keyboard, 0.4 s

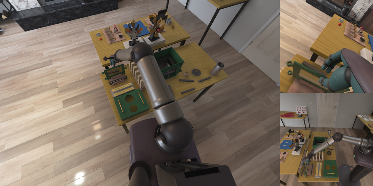R -234 804 699, -19 98 -9, -42 0 91, 16, tips 15 31 125, 23 62 125, 6 62 125, -10 40 66, -22 39 60. Base. Camera 982, 0 88 47, 100 0 0

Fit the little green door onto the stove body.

> a1 f17 w1 x1
